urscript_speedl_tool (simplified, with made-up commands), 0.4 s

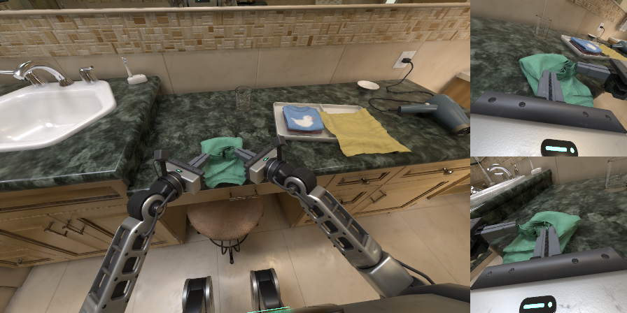R 13 379 360, -69 21 69, 71 5 70, 4. L -95 378 337, 46 21 86, 89 -5 -46, 3. Base. Head -6 48. Camera 432, 0 74 67, 100 0 0

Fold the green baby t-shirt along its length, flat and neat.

right: speedl(in_tool([-0.002, 0.000, -0.002, 0.00, 0.00, 0.00]), a=5)
right: rq_move(242)
left: speedl(in_tool([-0.002, -0.003, -0.001, -0.02, 0.00, 0.01]), a=5)
left: rq_move(242)
set_base([0.000, 0.000, 0.000])
set_head([0.00, 0.00])
